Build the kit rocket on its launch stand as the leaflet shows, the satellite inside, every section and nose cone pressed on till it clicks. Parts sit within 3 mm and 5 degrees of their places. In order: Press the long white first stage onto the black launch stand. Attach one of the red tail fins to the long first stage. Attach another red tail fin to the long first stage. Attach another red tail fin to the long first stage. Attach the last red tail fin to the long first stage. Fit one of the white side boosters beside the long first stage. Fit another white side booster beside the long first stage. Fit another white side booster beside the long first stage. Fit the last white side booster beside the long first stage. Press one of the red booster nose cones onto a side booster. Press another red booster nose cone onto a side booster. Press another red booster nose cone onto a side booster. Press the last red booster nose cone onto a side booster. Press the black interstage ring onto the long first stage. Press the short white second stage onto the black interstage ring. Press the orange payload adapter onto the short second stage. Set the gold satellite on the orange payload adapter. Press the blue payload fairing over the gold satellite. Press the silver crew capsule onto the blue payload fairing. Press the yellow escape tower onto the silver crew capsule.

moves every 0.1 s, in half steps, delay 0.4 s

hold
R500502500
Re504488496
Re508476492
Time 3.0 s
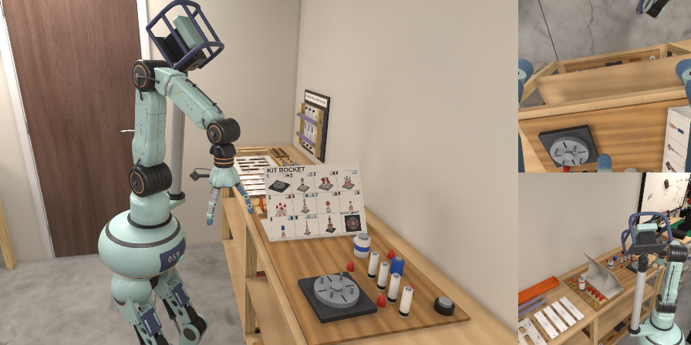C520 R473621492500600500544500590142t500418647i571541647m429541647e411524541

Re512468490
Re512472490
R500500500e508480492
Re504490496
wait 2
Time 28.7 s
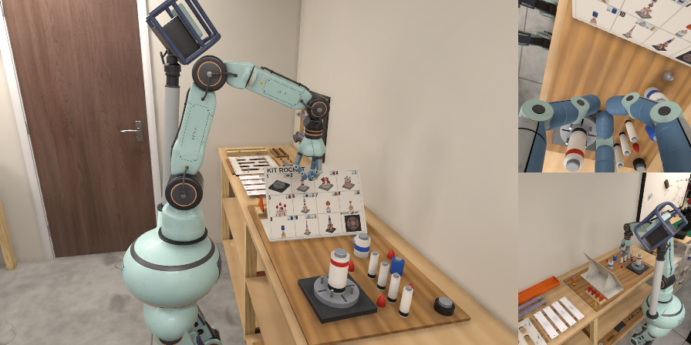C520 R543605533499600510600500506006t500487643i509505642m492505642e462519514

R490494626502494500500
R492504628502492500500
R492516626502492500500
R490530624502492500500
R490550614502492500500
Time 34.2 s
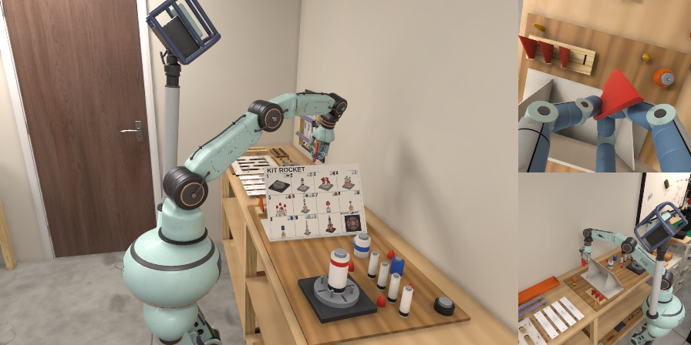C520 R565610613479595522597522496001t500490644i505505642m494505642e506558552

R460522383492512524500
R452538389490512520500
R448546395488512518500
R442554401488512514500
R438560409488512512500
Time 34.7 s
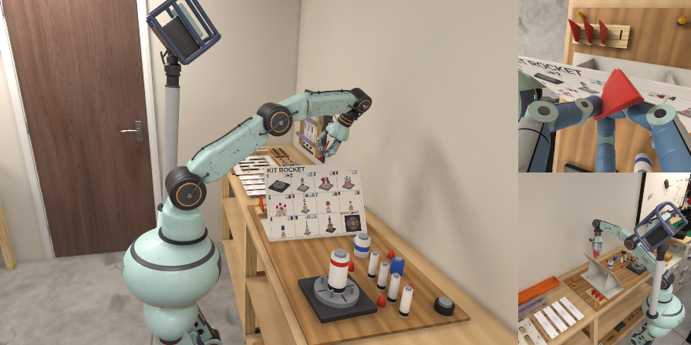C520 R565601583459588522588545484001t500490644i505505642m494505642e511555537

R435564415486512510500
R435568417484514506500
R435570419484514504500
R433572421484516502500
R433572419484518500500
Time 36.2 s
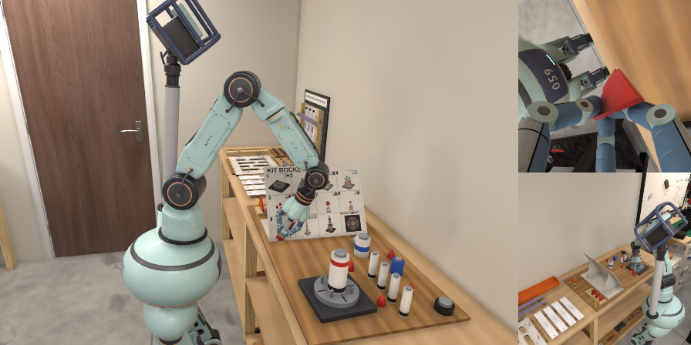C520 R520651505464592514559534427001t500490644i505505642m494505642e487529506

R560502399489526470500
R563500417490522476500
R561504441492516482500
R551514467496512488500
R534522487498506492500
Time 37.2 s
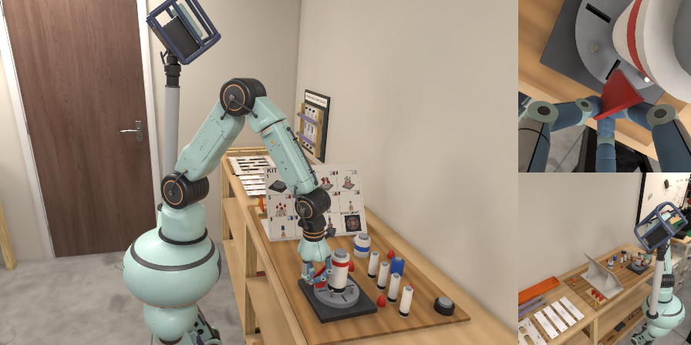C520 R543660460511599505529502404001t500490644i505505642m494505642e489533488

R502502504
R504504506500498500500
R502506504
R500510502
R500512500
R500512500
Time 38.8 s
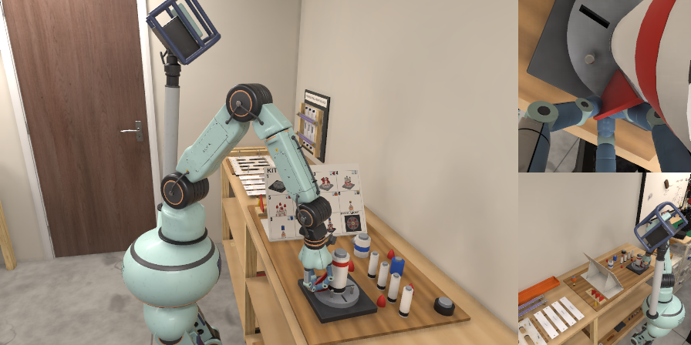C520 R544667461511599505529501404001t500490644i505505642m495505642e493536486

Rt500503498i496498498m504498498
Rt500498500i501501500m499501500
Rt500497500i503502500m497502500
Rt500494500i506503500m495503500
Rt500492501i508503502m492503502
Rt500493502i509503503m491503503
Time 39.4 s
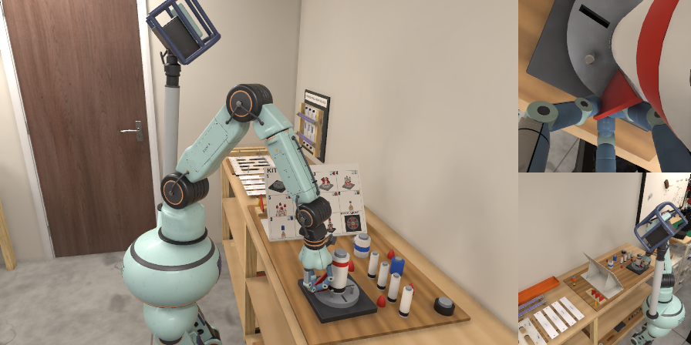C520 R544667461511599505529501404002t500488644i506505643m494506642e493536486

Ri508503503m492503503
Rt500498501i505502502m495502502
Rm497501502
Ri502501501
hold
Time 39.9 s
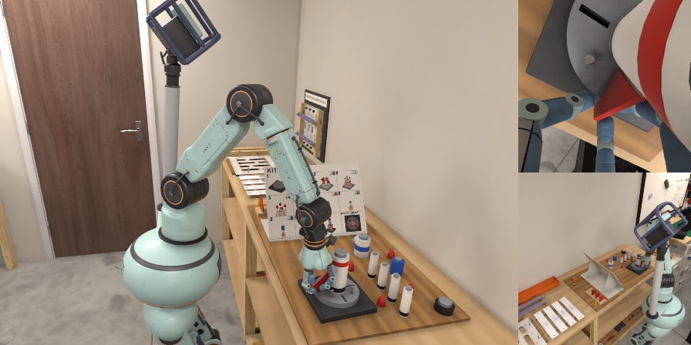C520 R544667461511599505529501404021t500479646i515509645m485509644e493536486

hold
hold
R498480498
R492458498
R474446510498496500500
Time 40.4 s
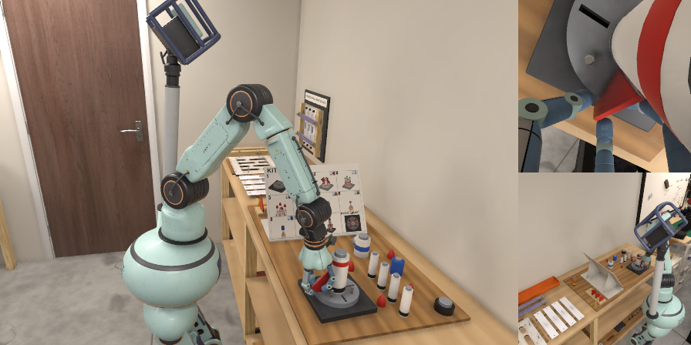C520 R544667461511599505529501404028t500478646i519511646m481511647e493536486

R458440525496492502500t500501500i500499500m501500500
R447434549496490502500t500506498i492495497m509495496
R445432569496490502500t500503500i497498500m502499500
R449432583496488504500t500508497i489494495m511493495
R456434591494486504500t500498501i502501501m498501501
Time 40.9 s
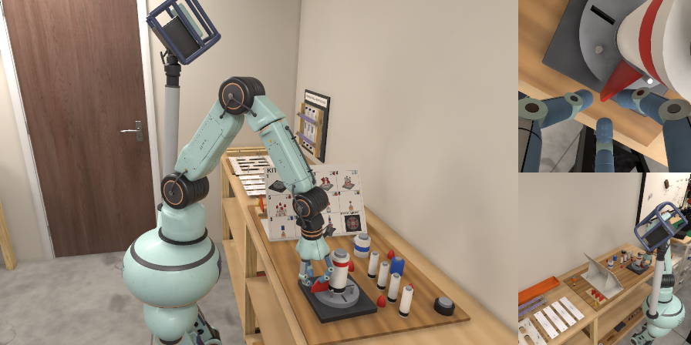C520 R541658462511599504531500405028t500478646i519511646m481511647e487531489

R460436597494484504500t500507497i490494495m510494495
R462438601496484504500t500496502i505503503m495503503
R466440603496484504500
R468440605496482506500
R472442608498480506500
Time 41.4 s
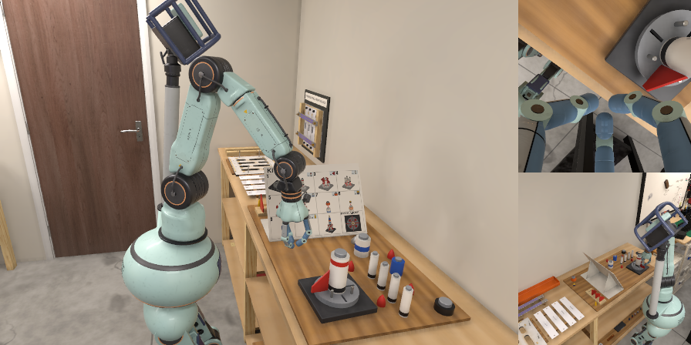C520 R526640482510600499542495409014t500484645i512507644m488507644e464519505

R474444608498478506500
R476448610498476506500
R476450612498474506500
R478452614498472506500
R480454618500470506500
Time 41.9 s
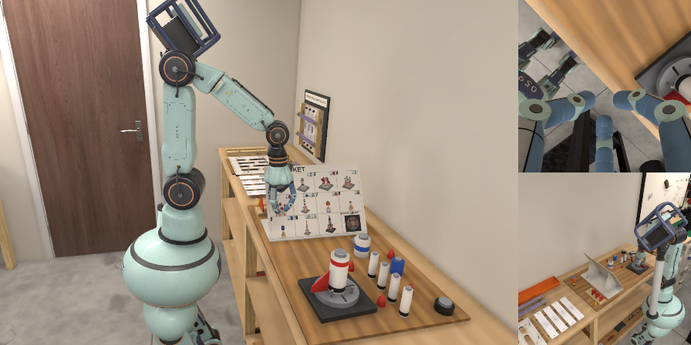C520 R517624510507600495557492418021t500481646i516509647m484509647e440516512

R482460618500468506500
R482462618500466508500
R482466620500464508500
R486472620502462508500
R488478624502460508500
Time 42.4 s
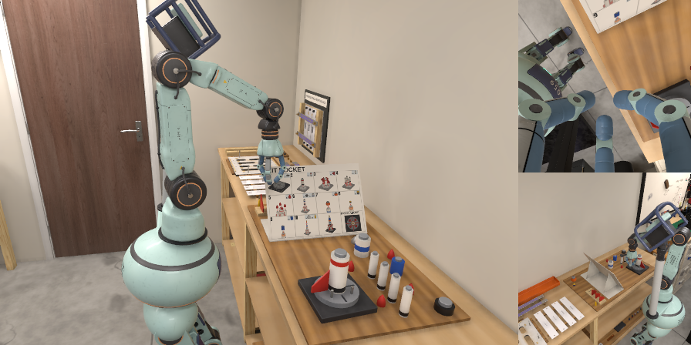C520 R510610539505600493576492435022t500481646i516509647m484509647e435516506

R490486624504460506500
R496500626506458506500
R500518622506458506500
R506542614508458504500
R510564604510460504500
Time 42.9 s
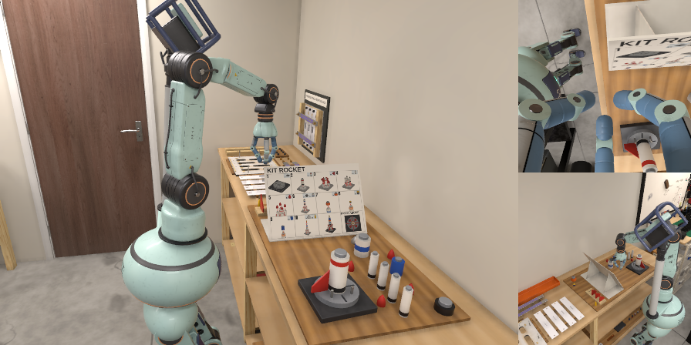C520 R505602571501600492594496466022t500481646i516509647m484509647e448516512

R517588582512468502500
R523604558514474502500
R527614536514480500500
R532616523512484498500
R532614511510488500500
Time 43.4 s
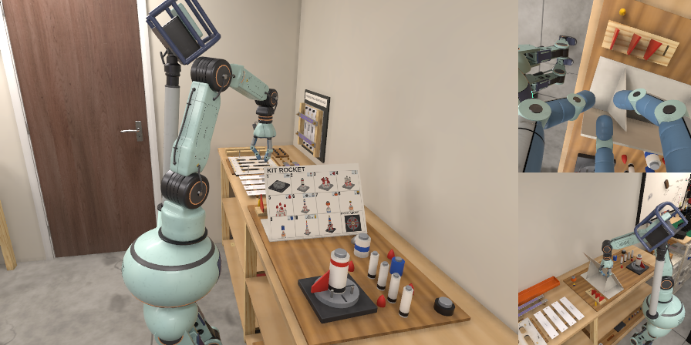C520 R505612601499600498600501502022t500481646i516509647m484509647e461521531

R534610503510490500500
R532596501508492498500
R528580498504494498500
R518566498502496498500
R512550498502498498500
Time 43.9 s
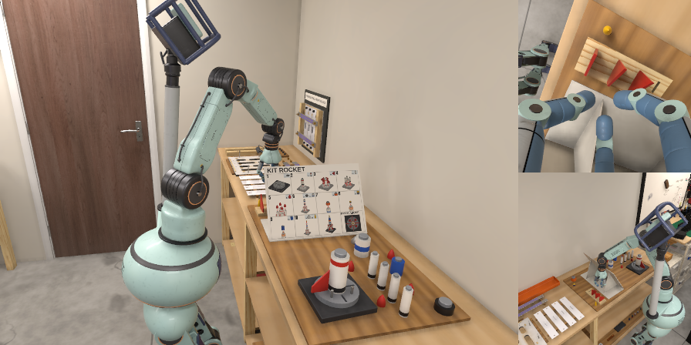C520 R513642608497600507598501518022t500481646i516509647m484509647e472529545

R506528500
R502510500
hold
hold
R498512500500498500500
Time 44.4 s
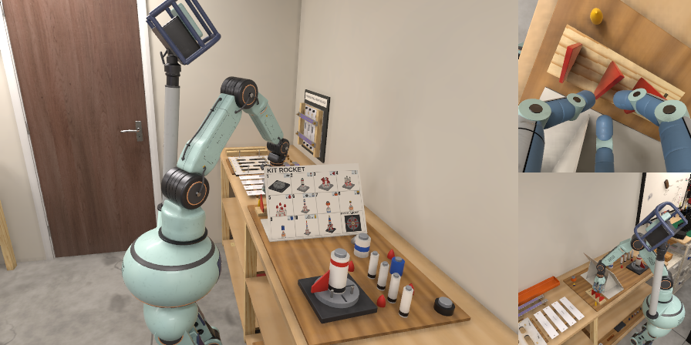C520 R518660608498599510598500522022t500481646i516509647m484509647e482537552

R498524500
R498534500
R500538500t500501500m501500500
R500536500t500506498i492495496m509495496
R500526500t500503500i498499500m502499500
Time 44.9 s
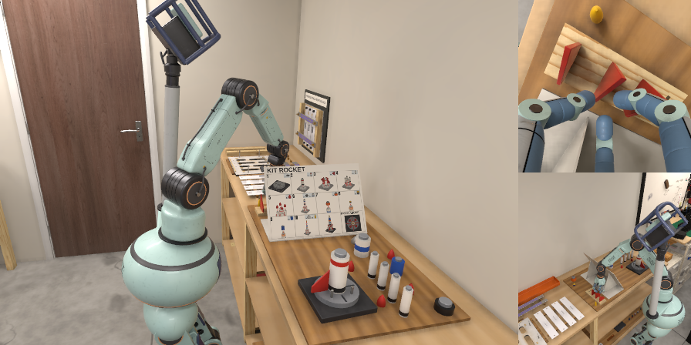C520 R518662608498599510597500523022t500481646i516509647m484509647e482538553

R500514500t500508496i489493494m511493494
Rt500498501i502501501m498501501
Rt500498502i503502502m497502502
Rt500496502i501501503
hold
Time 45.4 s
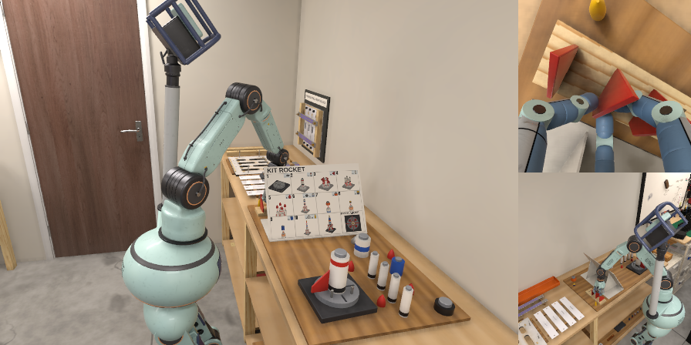C520 R518671608498599510597500523013t500485646i512507645m488507645e485543557

Ri496498500
Ri496497500
Ri496497500
Ri496497500
Ri495497500
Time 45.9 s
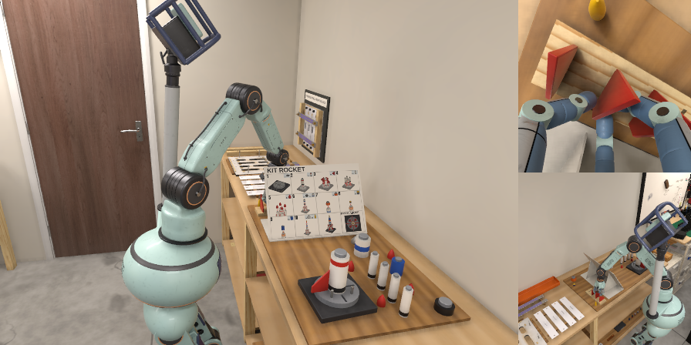C520 R518671608498599510597500523015t500482647i511507647m487508647e486543557

Rt500509496i489494493m512493494
Rt500518491i479488483m523487485
Rt500524486i473484474m529483477
Rt500520488i476485477
Rt500520488i475484477
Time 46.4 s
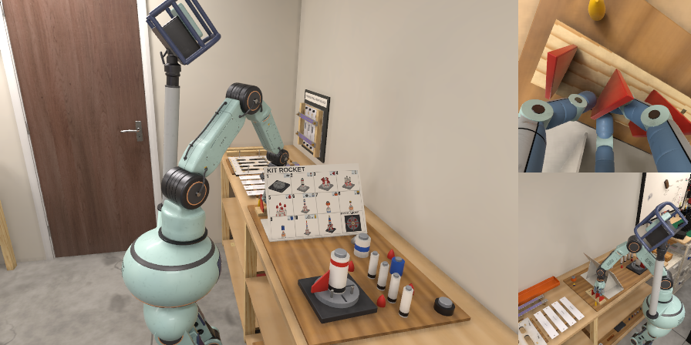C520 R518671608498599510597500523011t500482647i507504647m487508647e486543557

Rt500520488
hold
hold
R500478498
R502454500
R508428506508496500500
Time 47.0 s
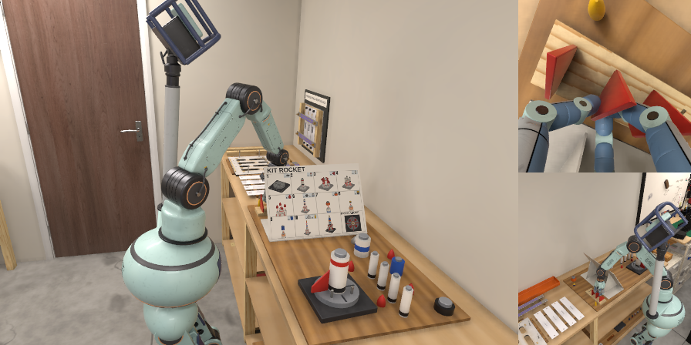C520 R518671608498599510597500523000t500488644i503503644m493504644e486543557

R520412512516494500500
R534398517524494498500
R544396519530494496500
R554396519536492497500
R562398517540492497500
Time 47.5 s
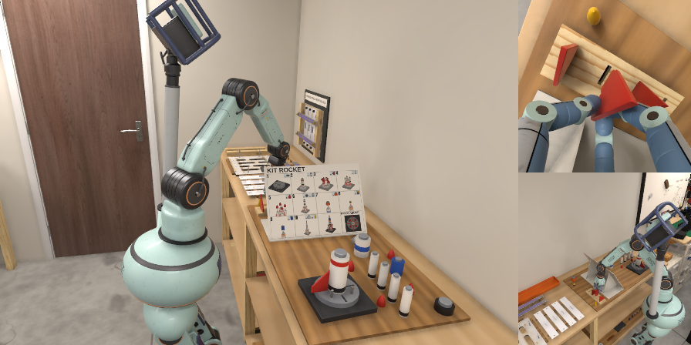C520 R519659609498599514597499525000t500488644i503503644m493504644e483538553

R570402513542494495500
R578408509542494493500
R586416501542492491500
R592422494542492489500
R598432482542494487500
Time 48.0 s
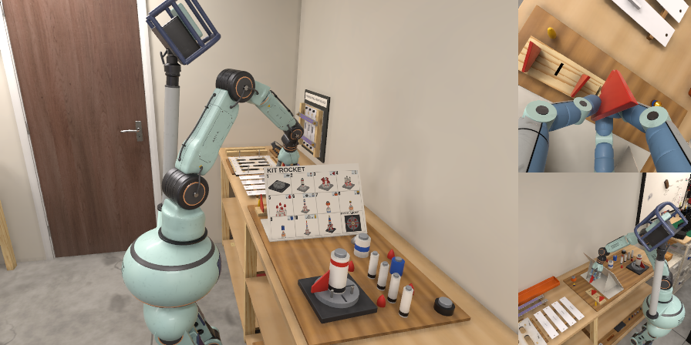C520 R533631615498590544595488529000t500488644i503503644m493504644e479530540

R601442470538494487500
R605454458534494485500
R605466446528494482500
R603478436522494482500
R599488426516494480500
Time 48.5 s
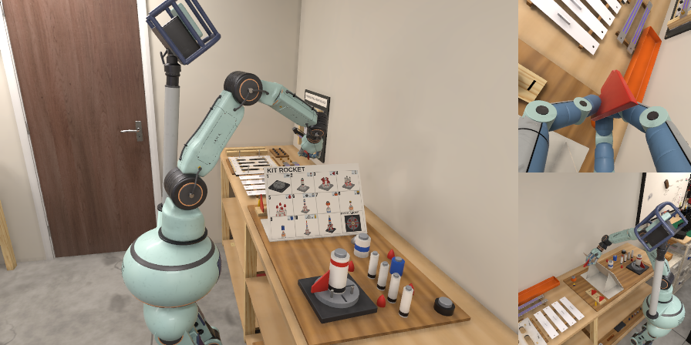C520 R557609615501566575591469526000t500488644i503503644m493504644e486531532

R591496420510494480500
R585500415506494480500
R581506411502496478500
R580508405498496476500
R572510401494494476500
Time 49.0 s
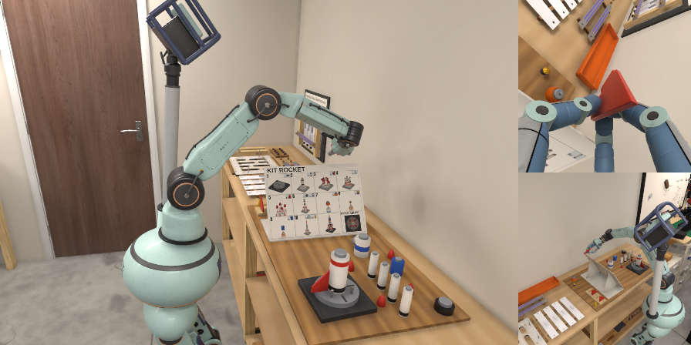C520 R586601599504548587583450524000t500488644i503503644m493504644e502541526

R566514399490492476500
R558516395486490474500
R552518391484490474500
R540520391480488474500
R530524386474486472500
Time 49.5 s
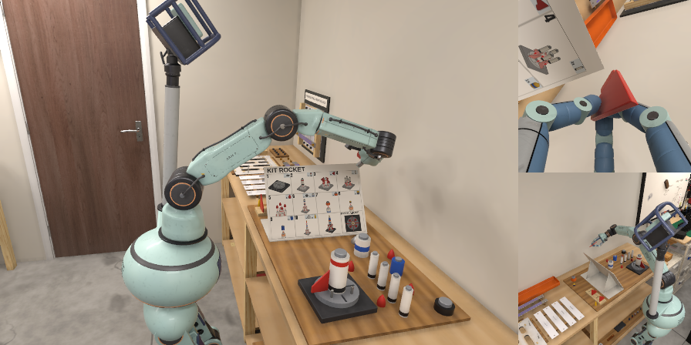C520 R608602574509548588569434529000t500488644i503503644m493504644e516555516

R518526386468482471500
R508532386464478473500
R496538388462476475500
R484544392460474479500
R472546400458472485500
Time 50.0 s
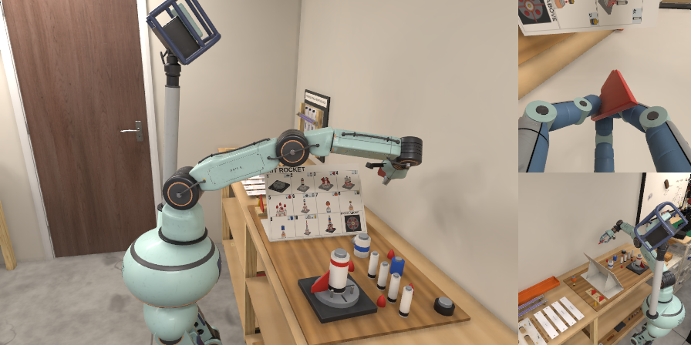C520 R620608544512560579546426550000t500488644i503503644m493504644e526572503

R464552403456470489500
R456558407456470493500
R447560415458472497500
R437562419458472501500
R433562425460472503500
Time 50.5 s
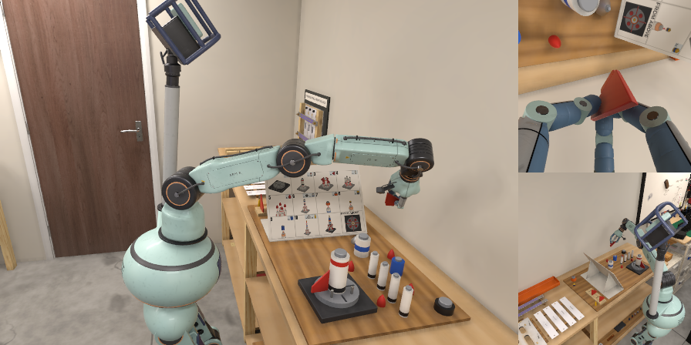C520 R617620513510582556515443581000t500488644i503503644m493504644e527577494

R427564431464474505500
R421566437466478507500
R419564447470480507500
R421562455472482508500
R431558465476486508500
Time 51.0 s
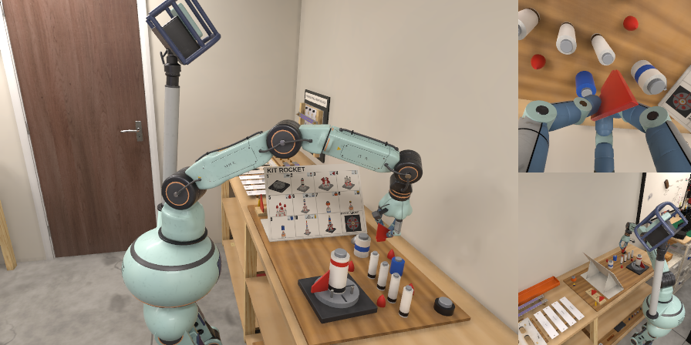C520 R602637489501597524489476597000t500488644i503503644m493504644e519562493

R442552475482490508500
R458546485488492506500
R474538494
R488524500498498500500
R496508500
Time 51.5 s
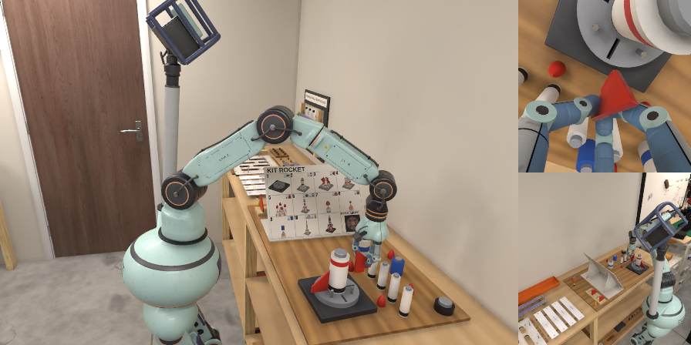C520 R582654474493600499474499597000t500488644i503503644m493504644e512552494

R500500500498500500500
hold
hold
hold
R498502498502500502500
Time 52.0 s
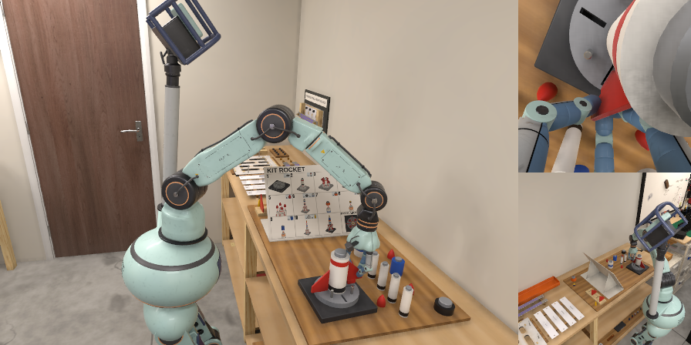C520 R577661473492600495471503596000t500488644i503503644m493504644e512552495

hold
R498506498502500500500
R498510498
R498512500
R500512500
R500512500
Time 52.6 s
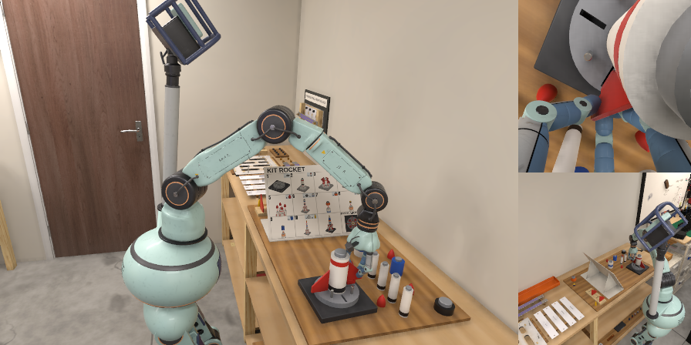C520 R577661472491600495471502596000t500488644i503503644m493504644e512552494

R500512500
R500512500
R500510500
R500508500
R500506500
